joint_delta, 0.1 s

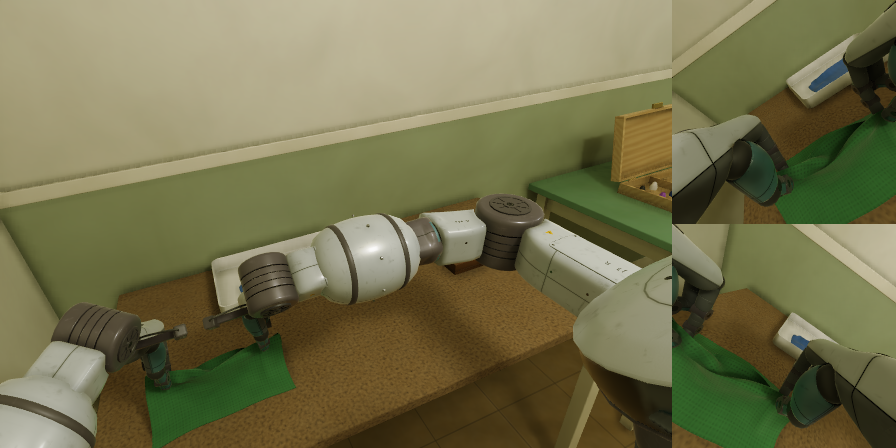R joints 130 0 -88 93 -124 91 -91, 708 293 86, 0 0 -100, 100 5 0, 0, tips 23 52 151, 24 72 153, 9 56 79. L joints 85 83 -40 114 70 -68 34, 697 490 86, -1 -1 -100, -100 -5 1, 0, tips 22 -47 153, 25 -66 154, 9 -56 79. Torso joints 262. Base. Camera 104 299 671, 84 -26 -48, -34 -94 -8

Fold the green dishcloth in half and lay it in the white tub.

R504500503500504502498500t500508497i501491497m500500500 L504498504499503493498500t501488496i502513495m500500500 B500500500
